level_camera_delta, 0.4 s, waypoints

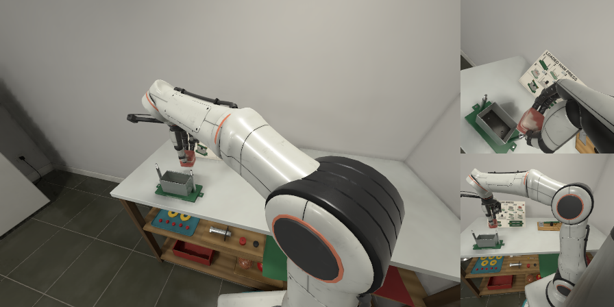R -181 392 542, 0 100 -1, 5 1 100, 50, tips 21 30 176, 33 102 178, 9 101 177, -14 60 80, -31 59 72. Base. Camera 625, 0 59 81, 100 0 0

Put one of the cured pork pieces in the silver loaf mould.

R458559498500520501485t501513498i499493499m500495499r500500500l501500500 B500500500
